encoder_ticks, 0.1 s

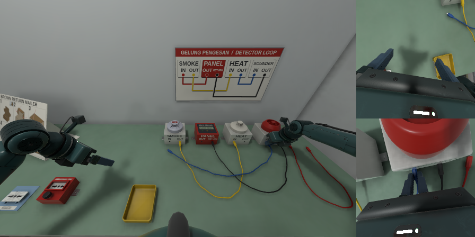R joints 78 58 -101 56 98 -44 -4, 593 -519 37, 42 -1 -91, 0 -100 1, 12. L joints 10 57 2 133 66 -94 13, 397 294 176, 42 -19 -89, -43 -90 0, 110. Torso joints 458. Base. Head 0 35. Camera 118 -1 543, 82 0 -57, 0 -100 0
2936,2710,899,2683,3162,1547,2008,12,2164,2696,2071,3560,2796,973,2194,110,458,0,0,2048,2049,2445

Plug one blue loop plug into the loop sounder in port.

2935,2712,901,2687,3163,1549,2006,0,2162,2696,2073,3561,2796,974,2194,110,458,0,0,2048,2050,2445
